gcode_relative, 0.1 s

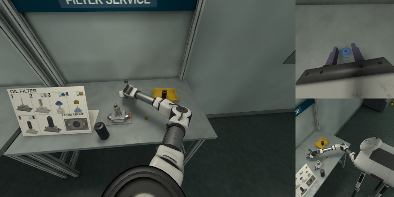R 954 120 43, 69 26 -68, 37 -93 2, 42. Base. Head -5 44. Camera 251 -7 659, 71 -6 -70, -9 -100 0

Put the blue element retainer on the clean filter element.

G91 G1 X-0.4 Y0.4 Z-4.9
